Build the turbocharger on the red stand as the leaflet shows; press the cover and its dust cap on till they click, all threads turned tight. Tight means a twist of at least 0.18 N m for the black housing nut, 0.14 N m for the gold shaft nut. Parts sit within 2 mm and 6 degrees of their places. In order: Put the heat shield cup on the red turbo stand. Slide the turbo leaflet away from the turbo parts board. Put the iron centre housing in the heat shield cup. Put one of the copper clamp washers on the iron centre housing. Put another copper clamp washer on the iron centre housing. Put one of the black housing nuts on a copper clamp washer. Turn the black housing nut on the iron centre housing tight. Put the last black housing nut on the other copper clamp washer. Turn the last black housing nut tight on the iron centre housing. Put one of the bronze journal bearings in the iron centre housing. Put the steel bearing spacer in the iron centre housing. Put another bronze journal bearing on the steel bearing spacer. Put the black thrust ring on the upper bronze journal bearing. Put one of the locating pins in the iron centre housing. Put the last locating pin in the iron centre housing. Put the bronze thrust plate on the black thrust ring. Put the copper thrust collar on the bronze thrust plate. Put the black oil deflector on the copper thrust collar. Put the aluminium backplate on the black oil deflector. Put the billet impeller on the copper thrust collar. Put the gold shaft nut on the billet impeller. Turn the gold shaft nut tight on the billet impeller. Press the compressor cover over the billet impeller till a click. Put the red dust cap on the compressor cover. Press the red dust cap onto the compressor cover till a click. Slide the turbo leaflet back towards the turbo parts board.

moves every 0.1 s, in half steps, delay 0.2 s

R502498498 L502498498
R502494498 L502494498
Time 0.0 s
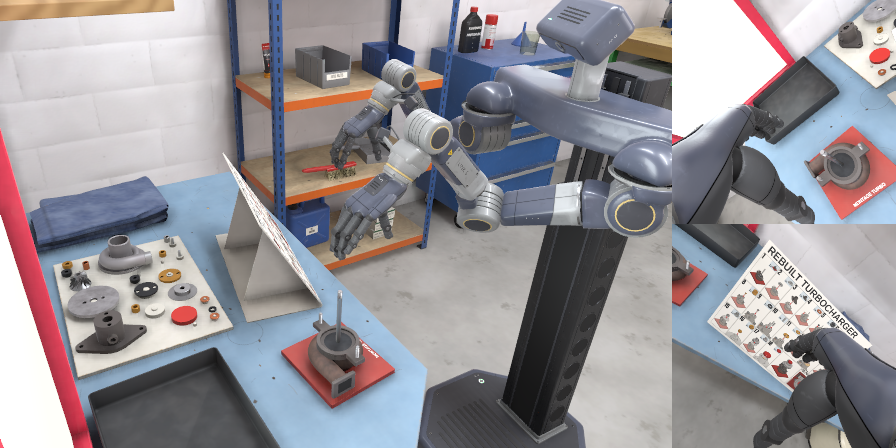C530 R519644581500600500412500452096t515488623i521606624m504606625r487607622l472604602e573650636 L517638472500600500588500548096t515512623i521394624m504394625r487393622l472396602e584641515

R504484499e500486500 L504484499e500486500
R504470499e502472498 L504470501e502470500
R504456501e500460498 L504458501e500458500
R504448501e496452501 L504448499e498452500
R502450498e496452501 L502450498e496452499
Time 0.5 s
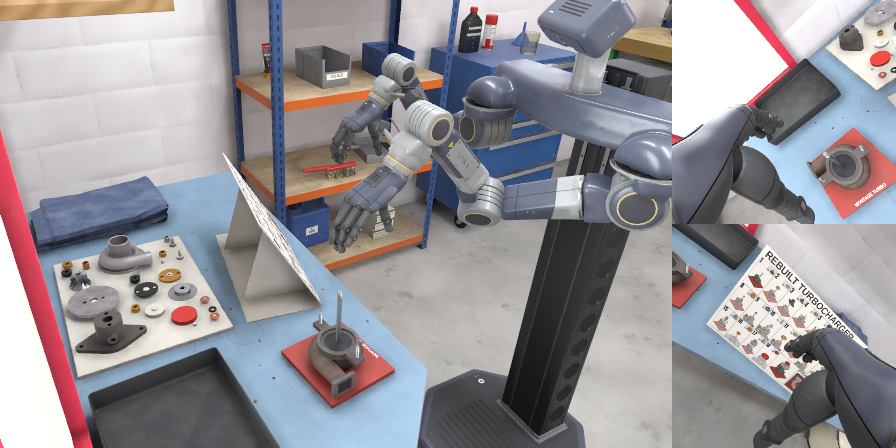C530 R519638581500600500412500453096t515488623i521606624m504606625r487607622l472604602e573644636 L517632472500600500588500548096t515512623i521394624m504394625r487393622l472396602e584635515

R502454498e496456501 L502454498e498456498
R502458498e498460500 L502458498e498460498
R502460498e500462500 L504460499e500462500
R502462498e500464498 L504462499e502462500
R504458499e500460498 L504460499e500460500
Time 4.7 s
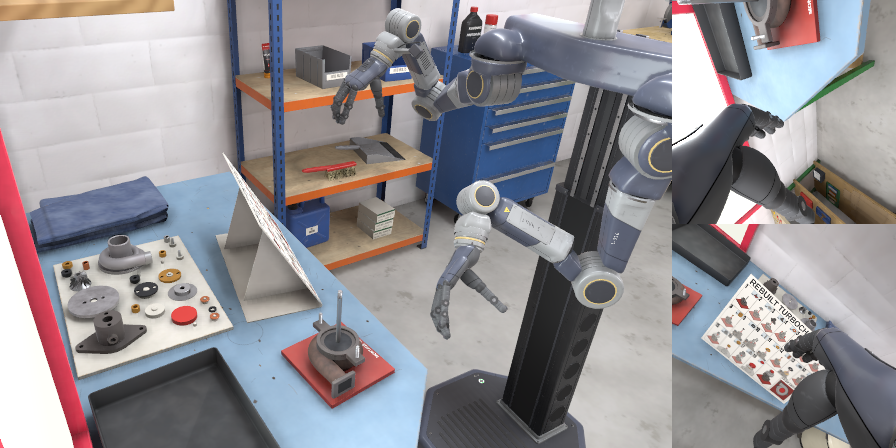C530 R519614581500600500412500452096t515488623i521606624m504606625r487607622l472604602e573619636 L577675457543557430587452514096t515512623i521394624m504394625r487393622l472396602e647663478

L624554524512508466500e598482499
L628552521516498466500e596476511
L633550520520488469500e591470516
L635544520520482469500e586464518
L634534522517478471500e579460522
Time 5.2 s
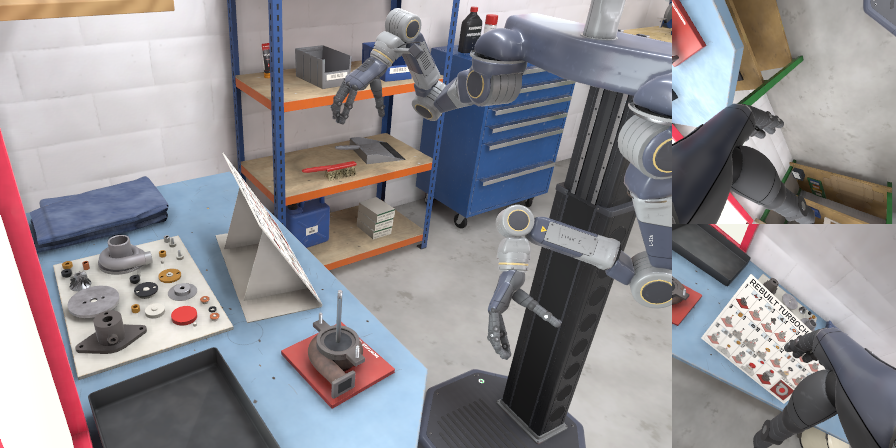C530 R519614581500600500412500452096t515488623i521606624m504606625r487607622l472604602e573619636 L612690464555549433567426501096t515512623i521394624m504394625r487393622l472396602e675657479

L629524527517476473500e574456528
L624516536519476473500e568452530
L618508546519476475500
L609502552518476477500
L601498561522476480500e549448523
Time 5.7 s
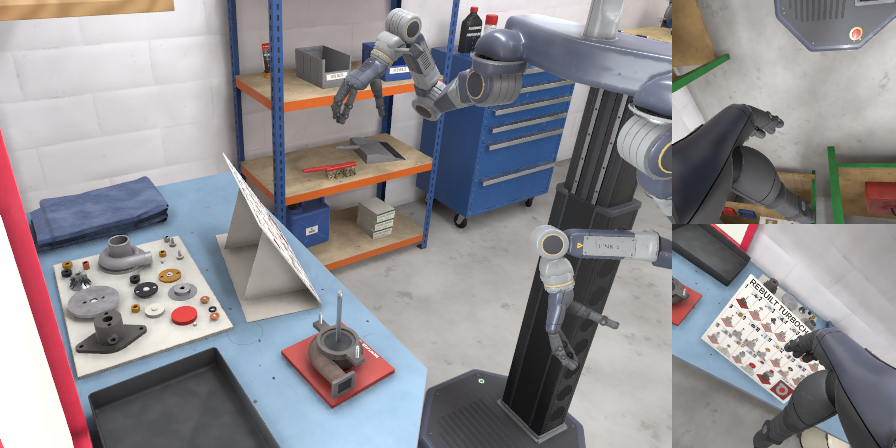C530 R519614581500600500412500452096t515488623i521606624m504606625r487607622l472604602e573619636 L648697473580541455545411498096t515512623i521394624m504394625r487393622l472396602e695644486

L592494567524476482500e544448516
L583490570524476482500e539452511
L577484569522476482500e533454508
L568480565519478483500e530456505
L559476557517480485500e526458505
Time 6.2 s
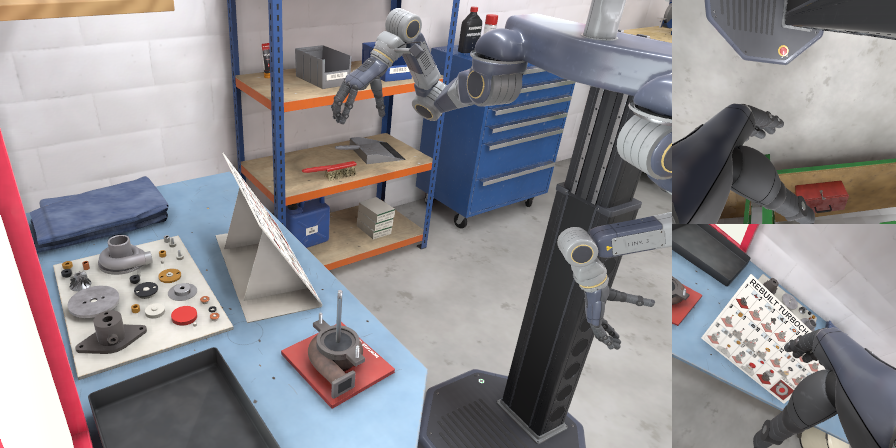C530 R519614581500600500412500452096t515488623i521606624m504606625r487607622l472604602e573619636 L675695493594531483529405487096t515512623i521394624m504394625r487393622l472396602e707630490

L550476550515480486500e522462504
L541478542512482488500e518468501
L534480535510486490500e512474500
L526482527508490491500e510480502
L519486520505492493500e506486501
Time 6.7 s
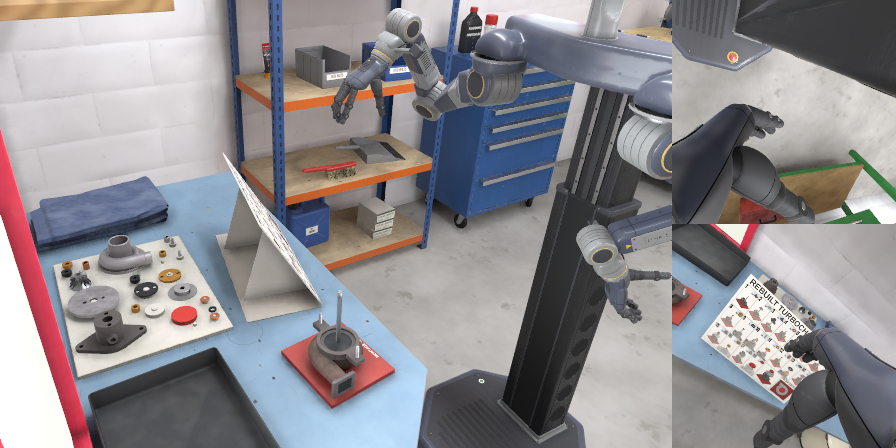C530 R519614581500600500412500452096t515488623i521606624m504606625r487607622l472604602e573619636 L689688508598519504519404477096t515512623i521394624m504394625r487393622l472396602e713620491

L512492512503494494500
L506496503
hold
L500500498
hold
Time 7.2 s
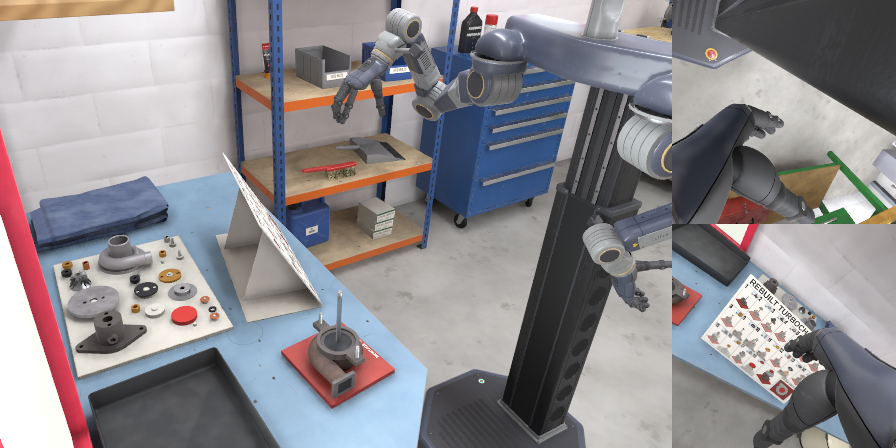C530 R519614581500600500412500452096t515488623i521606624m504606625r487607622l472604602e573619636 L693685513599514510516404475096t515512623i521394624m504394625r487393622l472396602e714618491

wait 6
L502500498 B501495504
B502488510
B503480517
B504473522
B506466528
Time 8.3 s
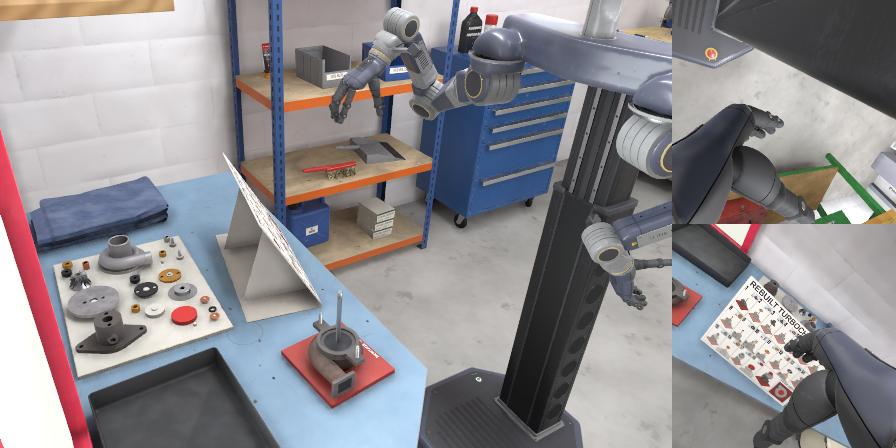C530 R516613581500600500413500450096t515488623i521606624m504606625r487607622l472604602e567619638 L691685517598514512517405475096t515512623i521394624m504394625r487393622l472396602e712618497

B507460534
B508454539
L498500499 B509449543
L498500499 B510445546
B511442549
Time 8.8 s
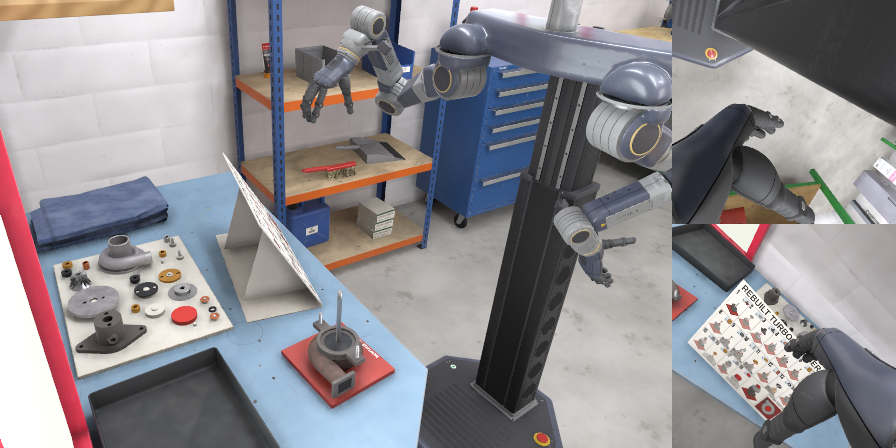C530 R495614582500600500421500439096t515488623i521606624m504606625r487607622l472604602e538619645 L677685543596514526520404478096t515512623i521394624m504394625r487393622l472396602e701618526

B512439551
B512438552
B512437553
B512438553
B512439552
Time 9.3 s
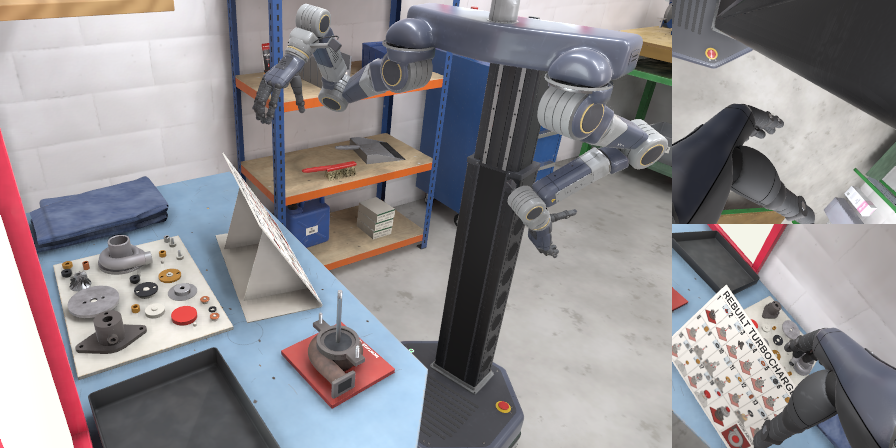C530 R465614579500600500435500424096t515488623i521606624m504606625r487607622l472604602e495619649 L651685576589514544523404482096t515512623i521394624m504394625r487393622l472396602e678618564

B511442549
B510445546
B509449543
B508453540
B507459535
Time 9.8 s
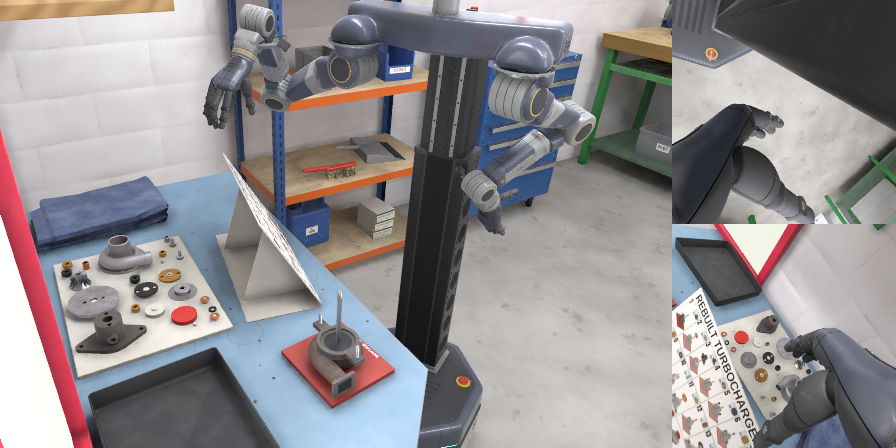C530 R438614570500600500450500413096t515488623i521606624m504606625r487607622l472604602e455619644 L621685602579514560526404487096t515512623i521394624m504394625r487393622l472396602e651618595

B506466529
B505473523
B504479517
B502487511
hold
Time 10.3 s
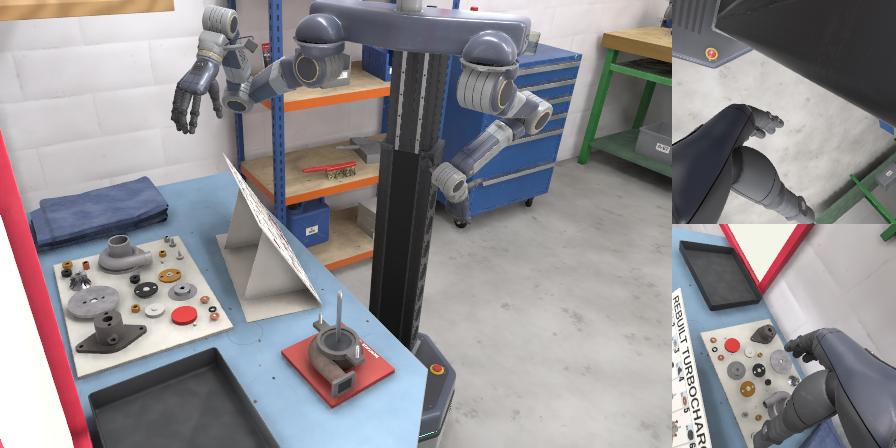C530 R424614562500600500459500409096t515488623i521606624m504606625r487607622l472604602e432619638 L603685614572513568527404490096t515512623i521394624m504394625r487393622l472396602e633618610

hold
hold
hold
hold
hold
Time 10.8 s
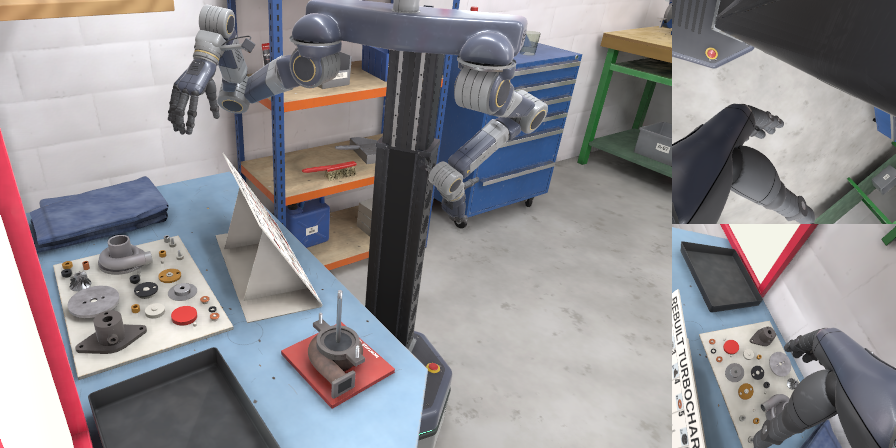C530 R424613561500600500460500408096t515488623i521606624m504606625r487607622l472604602e431619637 L602685615572514568528404490096t515512623i521394624m504394625r487393622l472396602e632618611

hold
hold
hold
B500499501
B495493510
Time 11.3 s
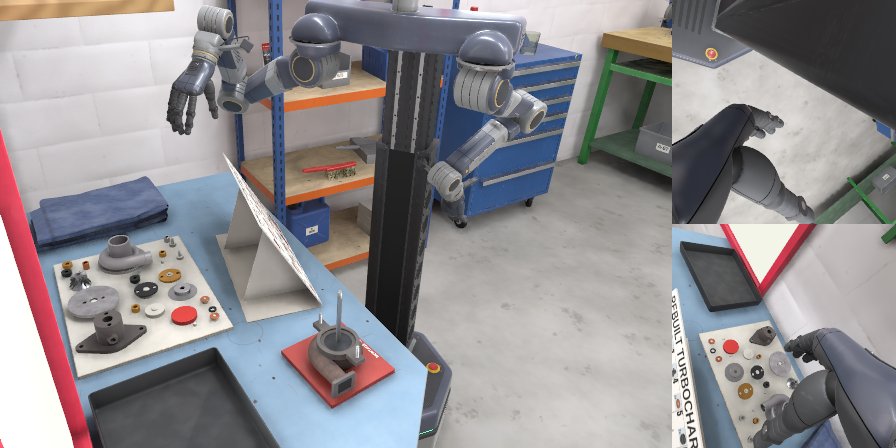C530 R423614562500600500460500408096t515488623i521606624m504606625r487607622l472604602e431619637 L602685615572514568528404490096t515512623i521394624m504394625r487393622l472396602e631618611

B487482526
B480472540
B479469543
B483476533
B492489515
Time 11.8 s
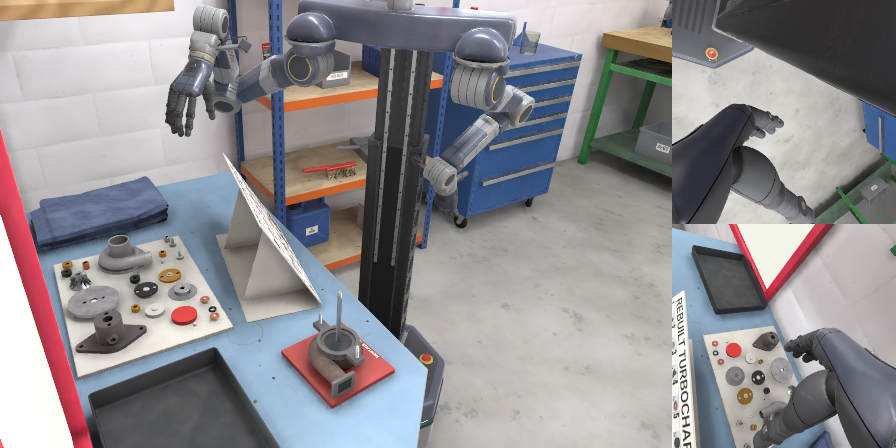C530 R421614560500600500470500405096t515488623i521606624m504606625r487607622l472604602e421619636 L593685631564514576529404493096t515512623i521394624m504394625r487393622l472396602e623618630

hold
hold
hold
hold
hold
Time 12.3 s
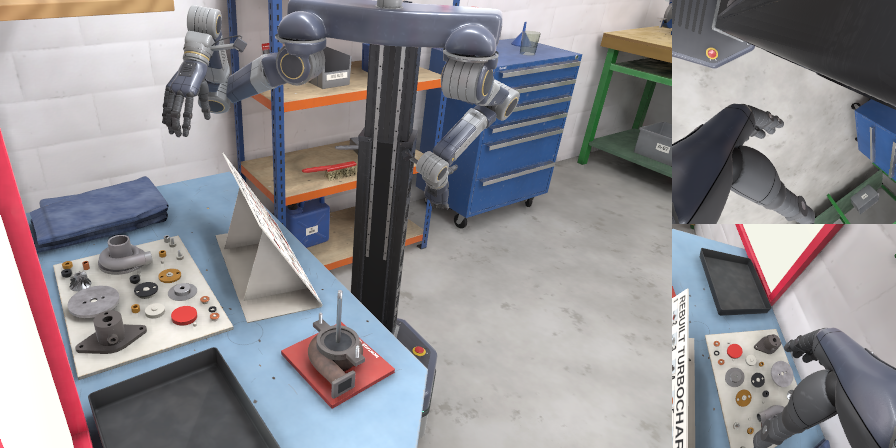C530 R421614558500600501473500404096t515488623i521606624m504606625r487607622l472604602e418619635 L591685634562514577529405493096t515512623i521394624m504394625r487393622l472396602e620618635

hold
hold
hold
hold
hold
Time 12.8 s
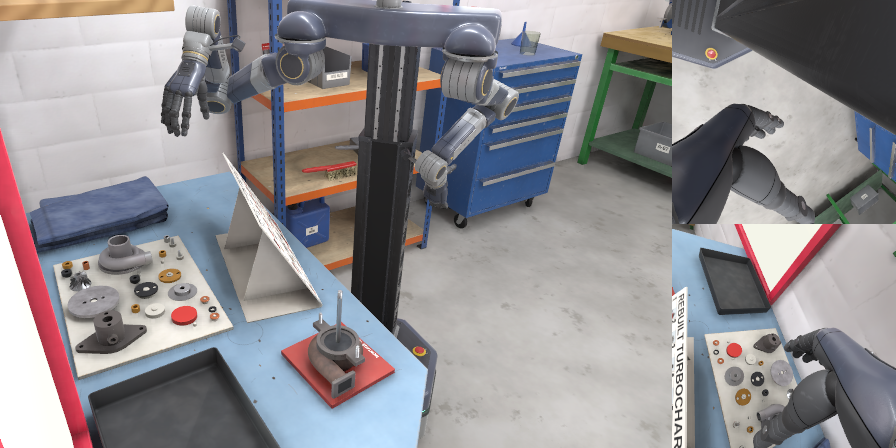C530 R420614559500600500472500404096t515488623i521606624m504606625r487607622l472604602e418619636 L590685636562514577529404494096t515512623i521394624m504394625r487393622l472396602e620618635

Ri499500500m500493500r500499500
Ri497500500m500467494r500480501l501492504
Ri495500500m501444473r501448487l503463506
Ri495500500m502449457r502437457l507439486
Rm501472460r502458447l506446460
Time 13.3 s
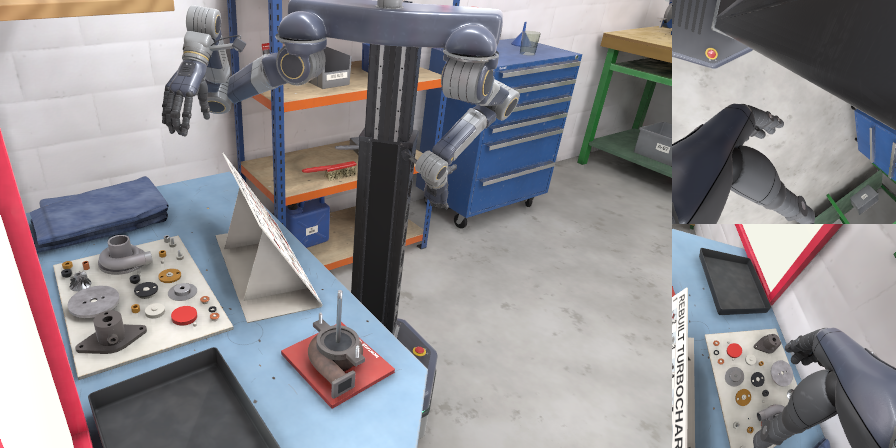C530 R420614559500600500472500404086t515488623i518605624m505572618r488583622l473592608e418619636 L590685636562514577529404494096t515512623i521394624m504394625r487393622l472396602e620618635

Rr502485460l505473455
Rm501498492r501499487l501496473
Rm501499495r500500498l500500491
Rr500500498
Rm500500497r500500498l500500498
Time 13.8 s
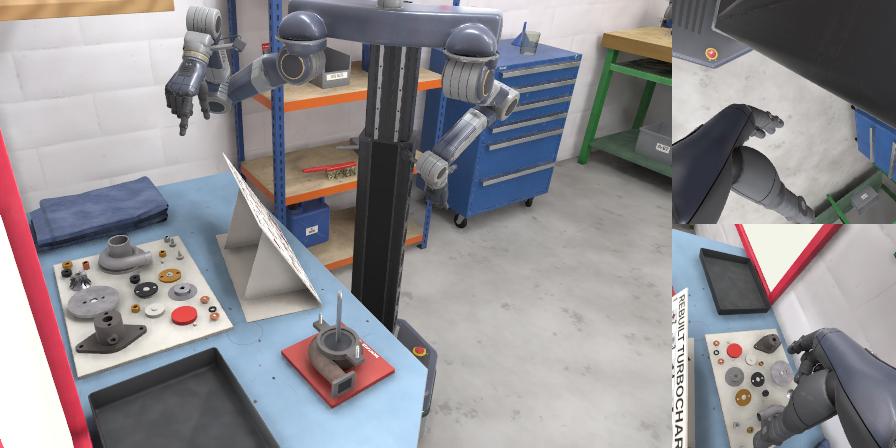C530 R420614559500600500472500404072t515488623i515605624m506544577r490540570l479539563e418619636 L590685635562514577529404494096t515512623i521394624m504394625r487393622l472396602e620618635

Rr500500498
Rr500500498l500500498
Rl500500498
R502500499
R499502496501496497500
R498508487500490493500
R497514478500486490500e498504489
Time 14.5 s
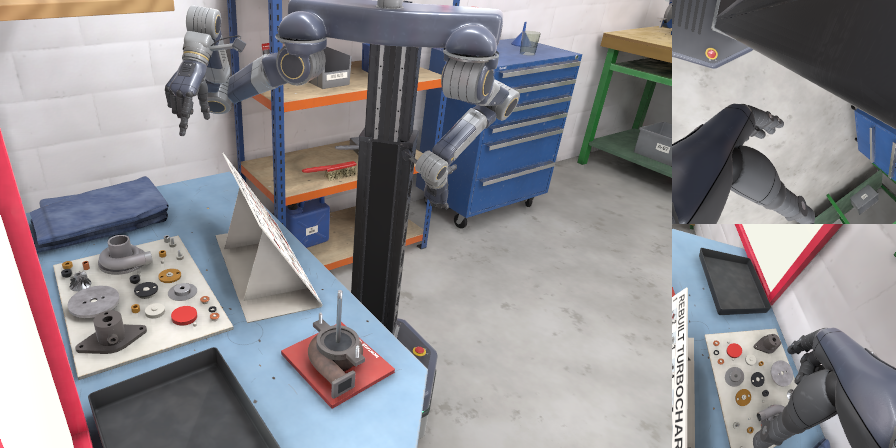C530 R420614559501600500474500404072t515488623i515605624m506544574r490540566l478539560e418620635 L590685635562514577529404494096t515512623i521394624m504394625r487393622l472396602e620618635

R494520470503482486500e495500489
R491526462500478483500e495502486
R490534456498476479500e497510478
R489542452499474477500e496510476
R490552446496474476500e495508475
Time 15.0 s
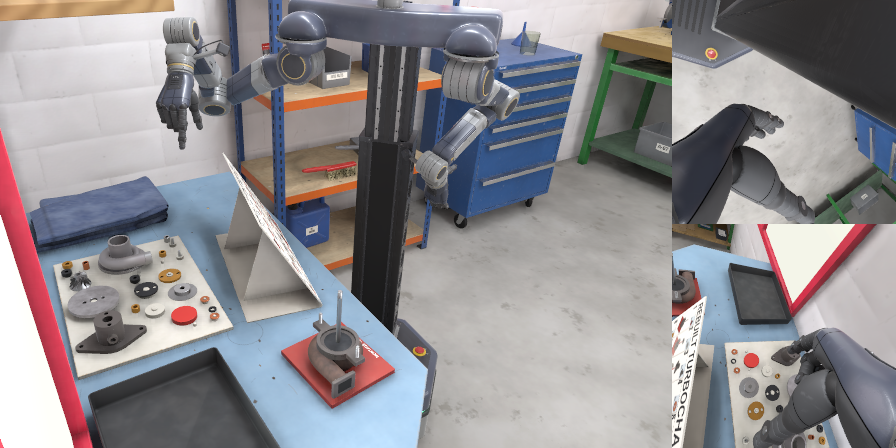C530 R418621550516599502492504400072t515488623i515605624m506544574r490540566l478539560e417621631 L590685635562514577529404494096t515512623i521394624m504394625r487393622l472396602e620618635

R488562443496476476500e496510473
R486574444494478477500e498512468
R487584446493482478500e499514470
R487594449494486480500e499512470
R486602454495488482500e499510467
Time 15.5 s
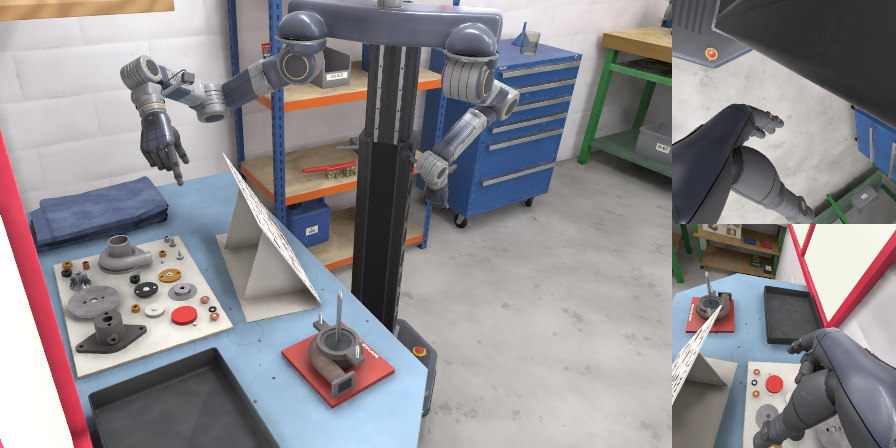C530 R415640535538593505515499401072t515488623i515605624m506544574r490540566l478539560e416624623 L590685635562514577529404494096t515512623i521394624m504394625r487393622l472396602e620618635

R487610463495492486500e500510468
R488614472497496492500e503512472
R487612480498498497500e503510472
R486608490500500500500e504510473
R486600500502502503500e504508478
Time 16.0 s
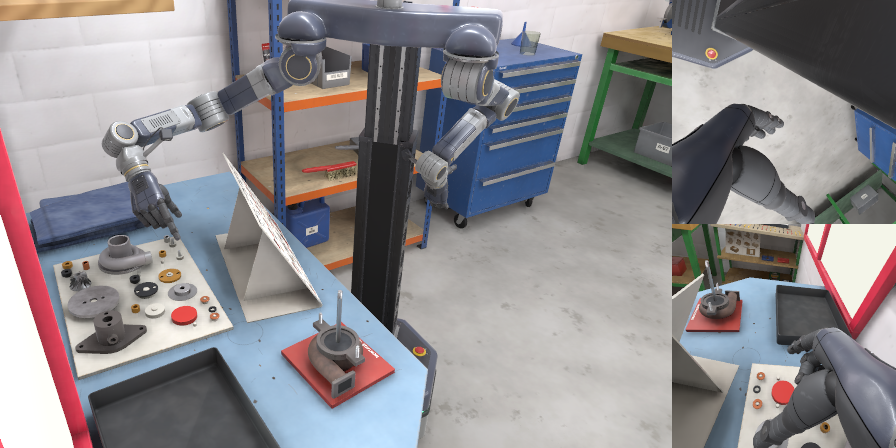C530 R411670525548587505522494403072t515488623i515605624m506544574r490540566l478539560e416626613 L590685635562514577529404494096t515512623i521394624m504394625r487393622l472396602e620618635

R486592505502502506500e504508481
R487578509502500506500e503506483
R488562511503500508500e503504486
R491546511503502508500e502502492
R494532509e501502494
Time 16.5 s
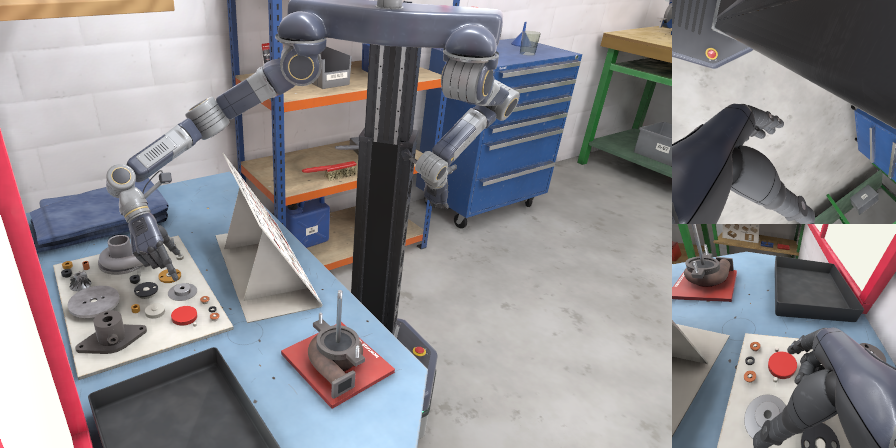C530 R407695526545589507522497403072t515488623i515605624m506544574r490540566l478539560e417628607 L590685635562514577529404494096t515512623i521394624m504394625r487393622l472396602e620618635

R497516507
R499504503501500502500
hold
hold
hold
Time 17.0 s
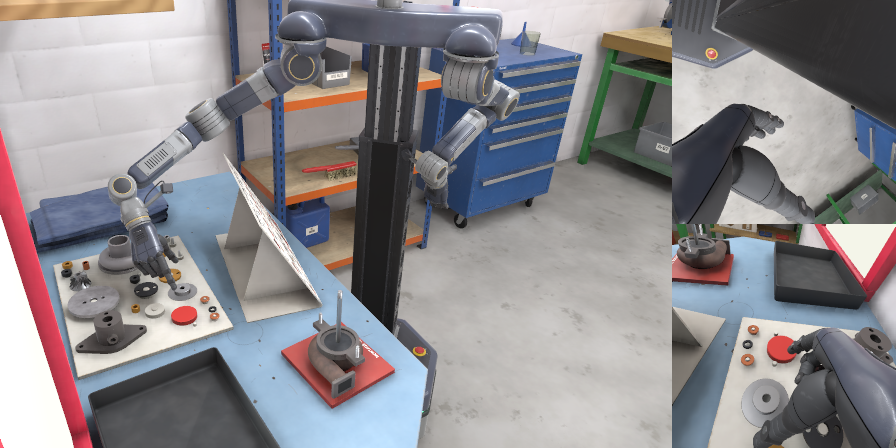C530 R405699528543590508522498402072t515488623i515605624m506544574r490540566l478539560e417629606 L590685635562514577529404494096t515512623i521394624m504394625r487393622l472396602e620618635

hold
R503496501
hold
R503496501
hold
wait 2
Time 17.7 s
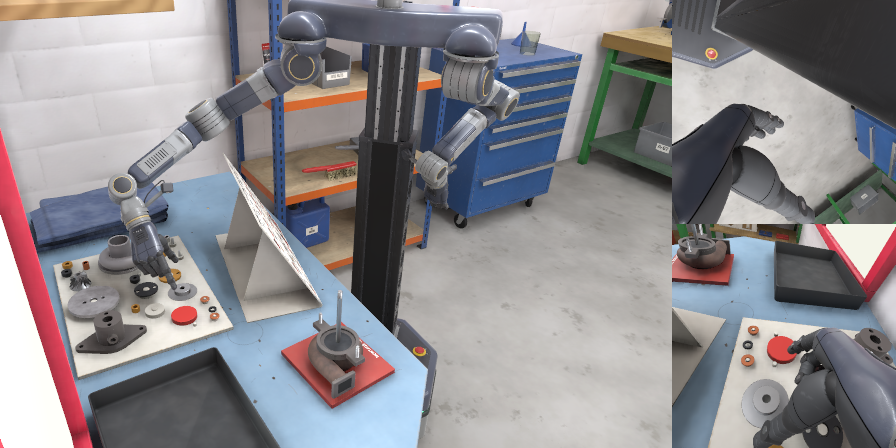C530 R406699528543590508522498402072t515488623i515605624m506544574r490540566l478539560e417629607 L590685635562513577529404494096t515512623i521394624m504394625r487393622l472396602e620618635

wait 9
Re494490502
Re486478500
Re484472498
Re485470496
Re484468494
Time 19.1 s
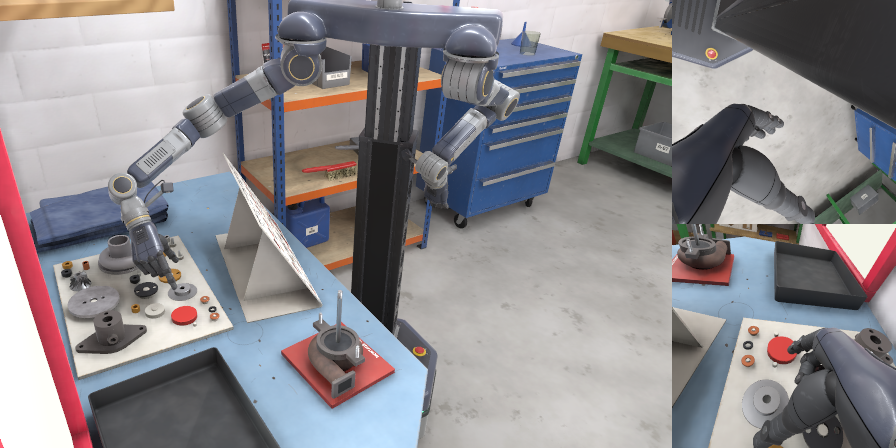C530 R406699528543590508522498402072t515488623i515605624m506544574r490540566l478539560e415625607 L590685635562513577529404494096t515512623i521394624m504394625r487393622l472396602e620618635

Re486470493
hold
R503498501
hold
hold
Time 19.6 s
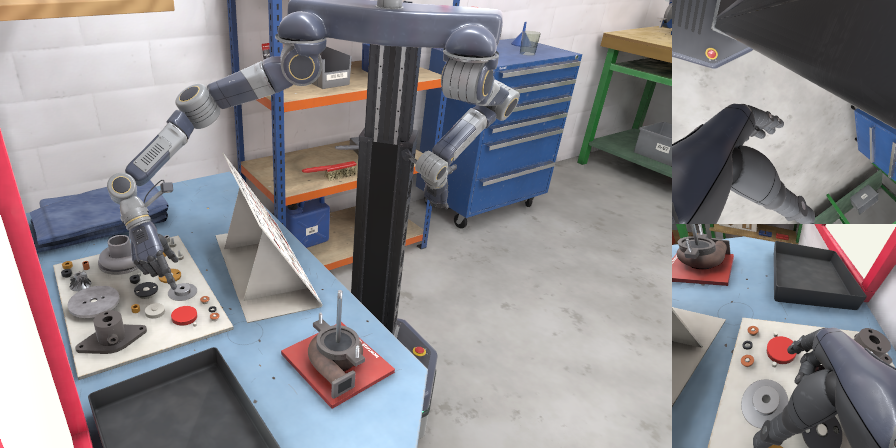C530 R406699528543590508522498402072t515488623i515605624m506544574r490540566l478539560e412619605 L590685635562513577529404494096t515512623i521394624m504394625r487393622l472396602e620618635

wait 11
R502498499498498501500
R501494494497492502500e504510492
R502494492498488501500e512520485
R501496494498488501500e515526483
R502498499500488500500e518528483
R502502503503490501500e516526484
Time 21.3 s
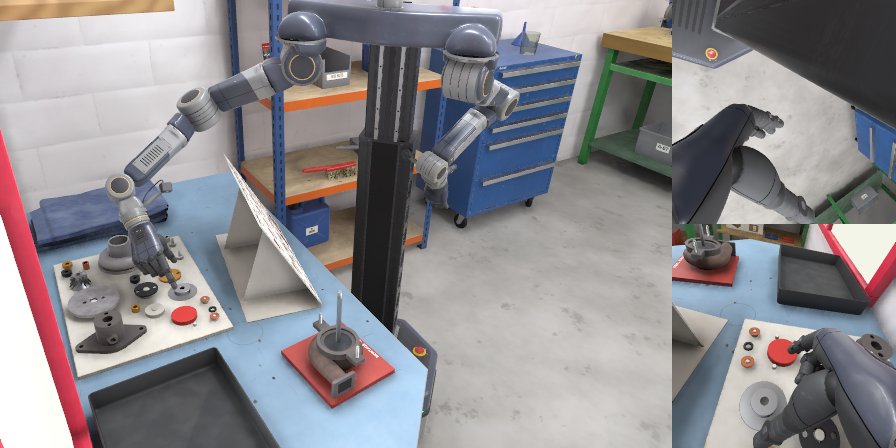C530 R405698527542590509528497404072t515488623i515605624m506544574r490540566l478539560e414623603 L590685635562514577529404494096t515512623i521394624m504394625r487393622l472396602e620618635

R503504505503492501500
R503500505502496499500e509510492
hold
hold
hold
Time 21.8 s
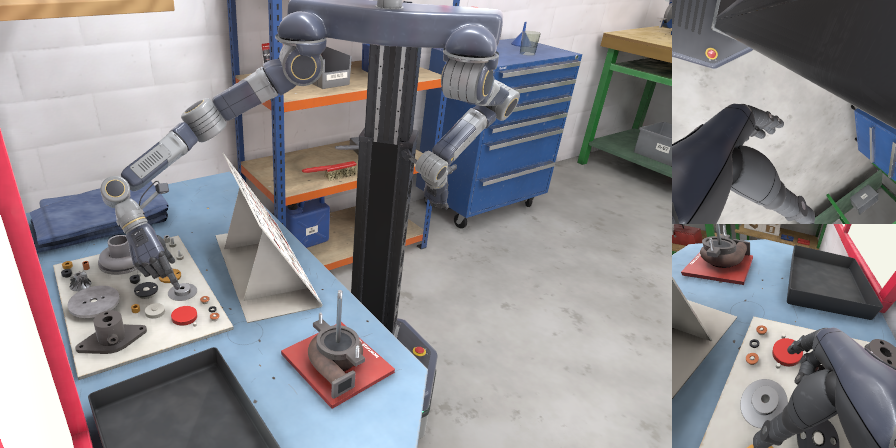C530 R406699527542590513534498406072t515488623i515605624m506544574r490540566l478539560e417627600 L590685635562513577529404494096t515512623i521394624m504394625r487393622l472396602e620618635

hold
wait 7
R503516501t500506502i500488502
R503532501t500512501i500483498
R503534501498500501500i500484496
R502528499t500511499i500488488
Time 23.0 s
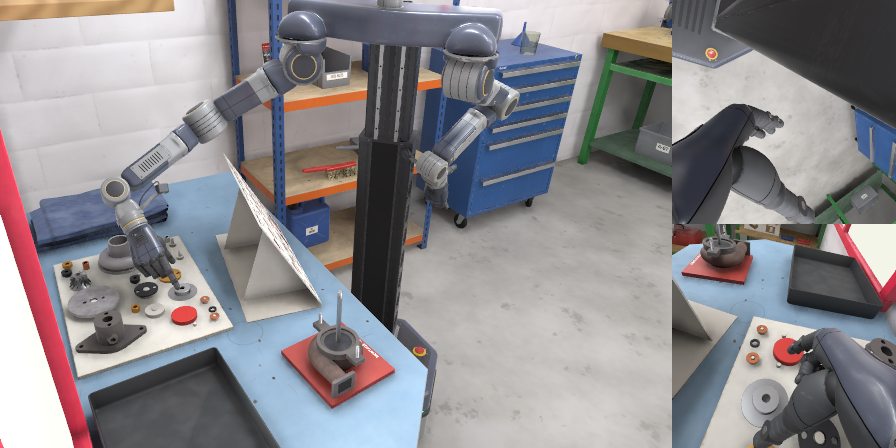C530 R406701527542590514534498406066t515490624i515599625m506544574r490540566l478539560e418629597 L590685635562514577529404494096t515512623i521394624m504394625r487393622l472396602e620618635

R503516501t500509495i500495492
Rt500509492i500497494
R501498502t500505493
Rt500503493
Rt500503499i500497499
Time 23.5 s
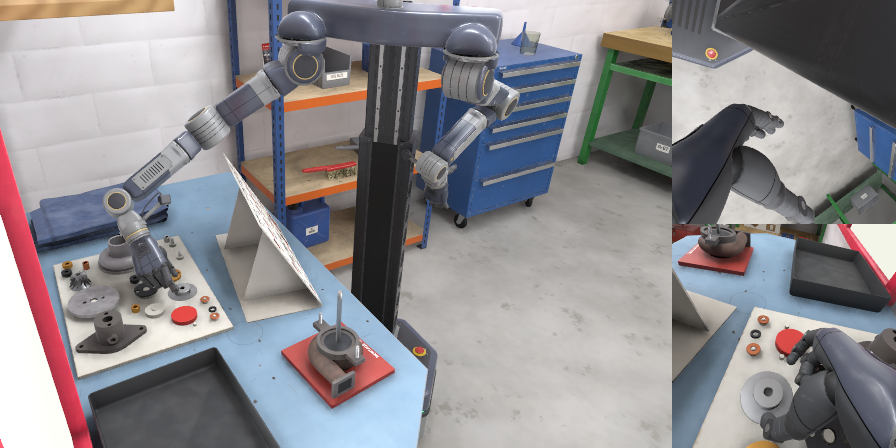C530 R406707527541590513534498406039t516509619i515582614m506544574r490540566l478539560e419630595 L590685635562513577529404494096t515512623i521394624m504394625r487393622l472396602e620618635

Rt500501498i500500499e492492498
Rt500501497i500501500e489484498
Re488482496
hold
Re491488497
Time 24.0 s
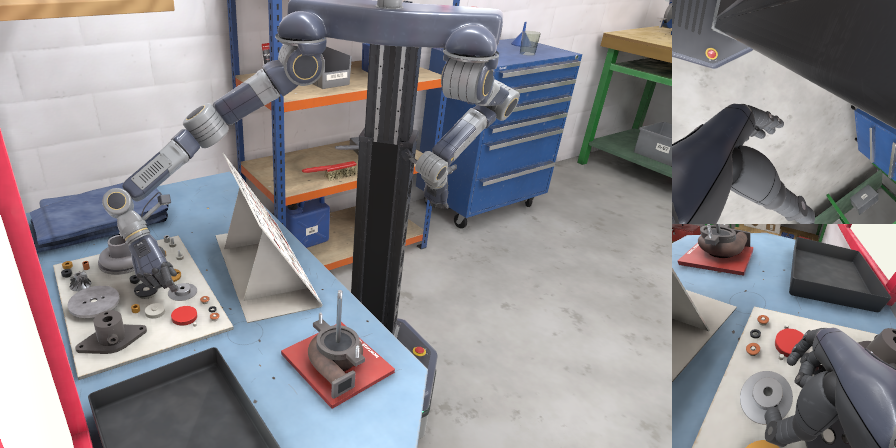C530 R406706527541590513534498406036t516511613i515582613m506544574r490540566l478539560e417627595 L590685635562513577529404494096t515512623i521394624m504394625r487393622l472396602e620618635

hold
hold
hold
R508514504t499501500i500499500
R516528509t499504500i500496500m500500499r500500499l500500499
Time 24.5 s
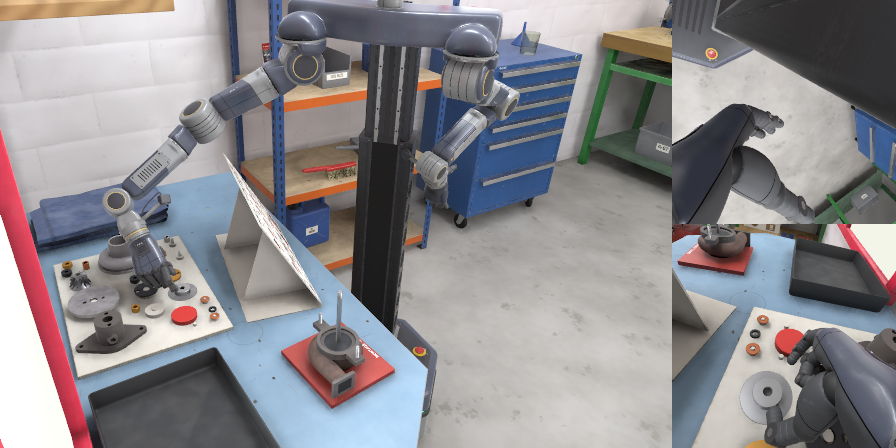C530 R406707527541590513534498406036t516512612i515582613m506544574r490540566l478539560e416625595 L590685635562513577529404494096t515512623i521394624m504394625r487393622l472396602e620618635

R516530509t500501499i500499499m499500500r500501500l501500500
R510524508500500500500t500503500i500497500m500500499r500500499l501500499
R512520507t501506499i501494499m500500497r500500497l501500498
R511514505t500508499i501492498r500500497
R505508504m500500497r500500497l501500497
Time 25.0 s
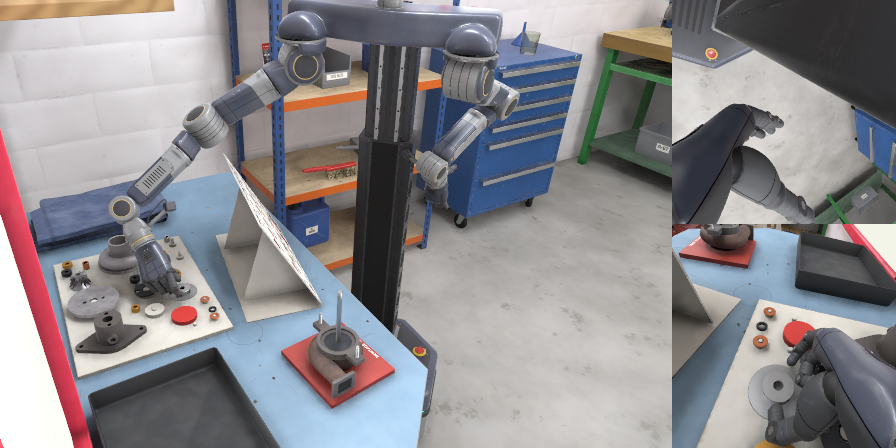C530 R409713529542590513534498406032t515514612i515579613m506544574r490540565l479539559e419629594 L590685635562513577529404494096t515512623i521394624m504394625r487393622l472396602e620618635

R504504502t500494499i499506499m500500503r500500502l500500502
Rt500492500i499508500r500500502l500500502
R503502501t499490500i499507500
Rt499493500r500500502l500500501
Rt498494500
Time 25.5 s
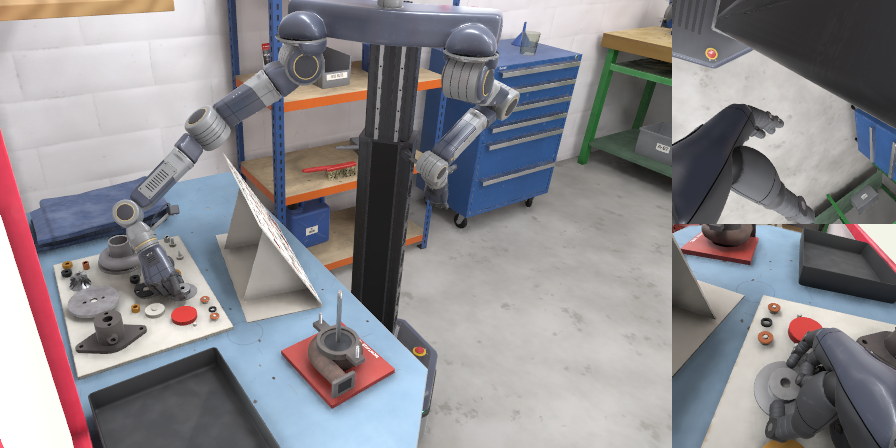C530 R410715529541590513534498406031t516515610i515580611m506544574r490540565l479539559e419630594 L590685635562514577529404494096t515512623i521394624m504394625r487393622l472396602e620618635

Rt500502497i501496496
Rt500506497i501495496
R501500502500500500500t500507497i501495497
Rt500506499i500496500
Rt501505499i501495500
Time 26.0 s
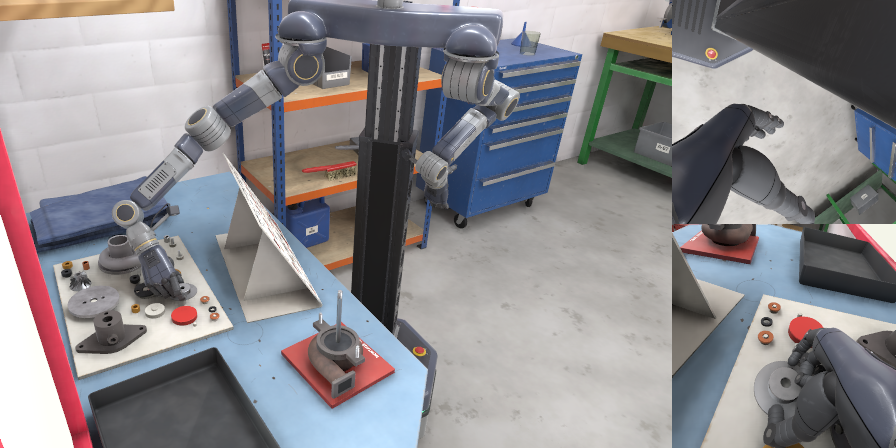C530 R410716530541590513534498406029t516516607i516577608m506544574r490540566l479539560e420630594 L590685635562513577529404494096t515512623i521394624m504394625r487393622l472396602e620618635

Rt501504500i501495500
Ri501495500
Rt500499500i500499500
Rt500502499i500497498m500500498r500501498l500501499
Rt500505499i501495498m500500497r500500497l501500497
Rt500506499i501494498m500500497
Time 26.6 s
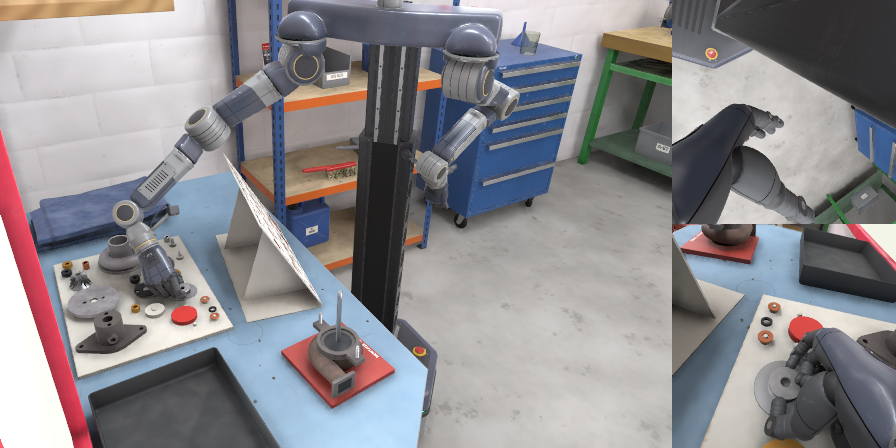C530 R410715529541590513534498406023t517520607i517572608m506544574r490540566l479539560e419630594 L590685635562513577529404494096t515512623i521394624m504394625r487393622l472396602e620618635

Rt500507498i501493498m500500497r500500497l501500497
Ri501492498m500500497r500500497e508514502
Rm500500497r500500497l500500497e516522502
Rm500500497r500500497l500500498e514520500
Rm500500497r500500497l500500498e514518500
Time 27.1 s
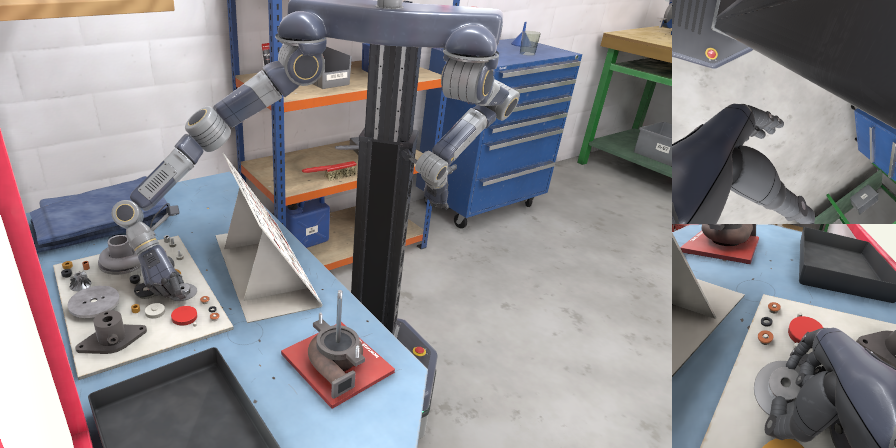C530 R410715529542590513534498406021t517521606i517571607m506544569r491540562l479539556e421633594 L590685635562513577529404494096t515512623i521394624m504394625r487393622l472396602e620618635

Rm500500497r500501497l500501498e513518498
Re515518497
Rm500500497l500501498e514516495
Rm500501498r499501499l500501499e514516493
Re516516492 L501500502
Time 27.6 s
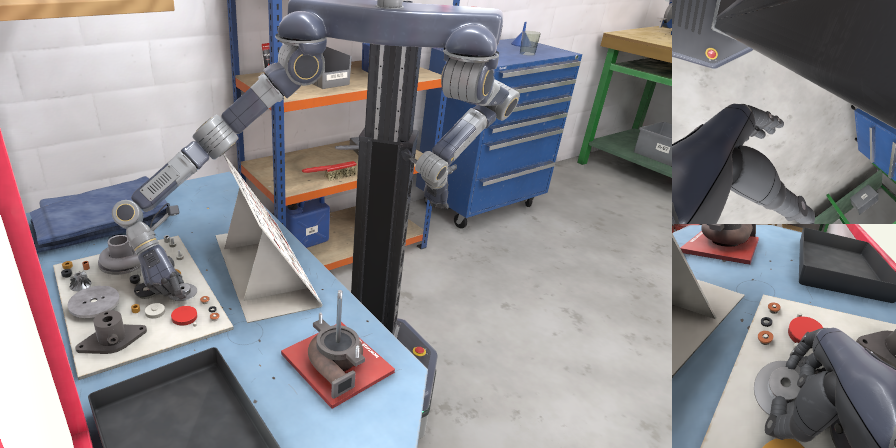C530 R410715530542590513534498406021t517521607i517571608m506544565r491541558l479540552e425637594 L590685635562514577529404494096t515512623i521394624m504394625r487393622l472396602e620618635

Re516516492
Rm500501499r500501499l500501499e516516492
Re517516489
Re518516490
R507494496
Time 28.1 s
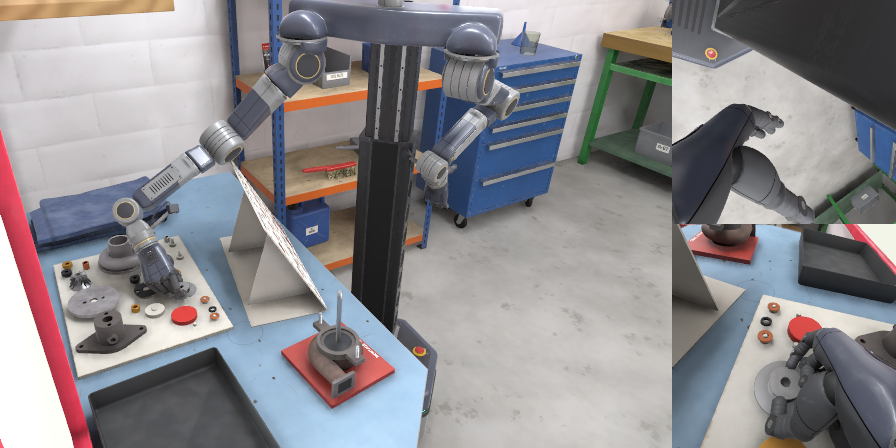C530 R409714530541590513534498406022t517521607i517571608m506545563r490542556l478542551e429640591 L590685636562514577529404494096t515512623i521394624m504394625r487393622l472396602e620618635

R498504494500500500500 L498498494
hold
R499510496502500499500 L497498495
hold
R500506493
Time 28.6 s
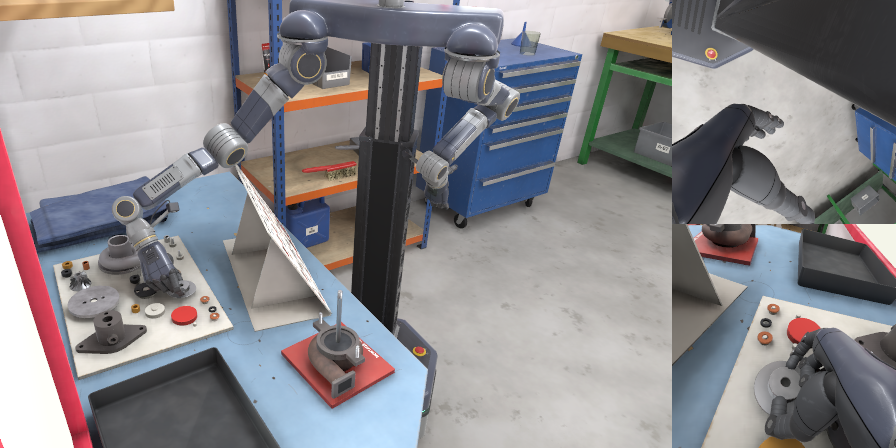C530 R409714530540591513534498406022t517521607i517571608m506546562r490542556l478542551e430641590 L591685636562514577529404494096t515512623i521394624m504394625r487393622l472396602e620618635

R497504495
R498500494500500500500 L497492495
R501490494e503490505 L497482495e501482502
R503478498e503470501 L498470497e500468500
R502462499e501458502 L499458498e500456500
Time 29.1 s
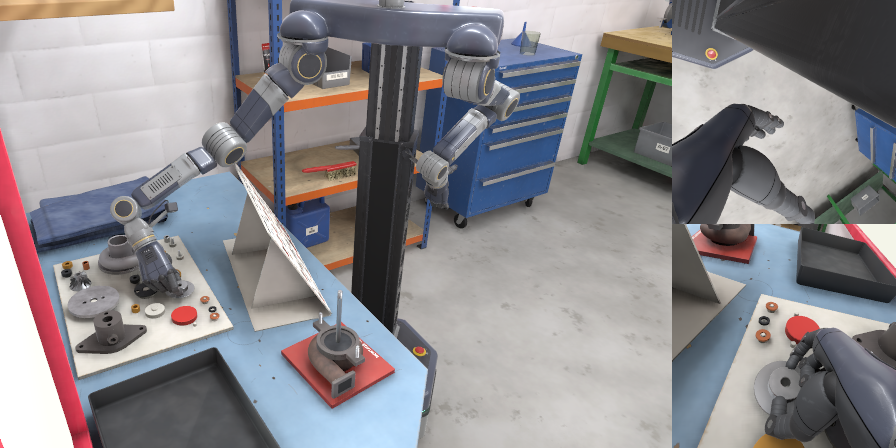C530 R408713530540591513534498406022t517521607i517571608m506546562r490542556l478542551e430640590 L591684636562514577529405494096t515512623i521394624m504394625r487393622l472396602e620617635

R503446501e501458504 L503450501e501452502
R504440502e502458506 L505446504e503450501
R504448502e499458503 L505454504e502454499
R504458502e499456498 L503462501e500460500
R501460502e499456498 L500460500e497460499
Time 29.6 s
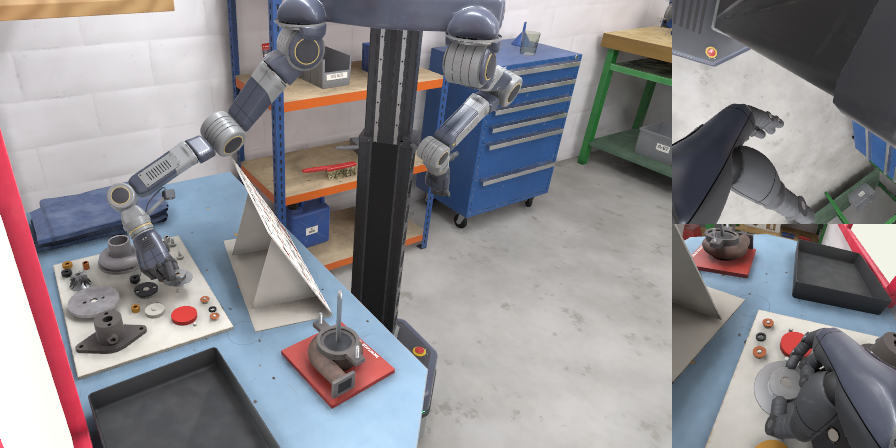C530 R408701529540591513534498406022t517521607i517571608m506546562r490542556l478542551e430629592 L590671635562514577529404494096t515512623i521394624m504394625r487393622l472396602e621604635

R500460500e499456496 L500460500e498460501
R500458500e499458498 L501460502e500460500
R503456501e500460500 L503462501e500460500
R503456501e500458500 L503462501e500460500
R504458502e499458498 L503460501e500460500
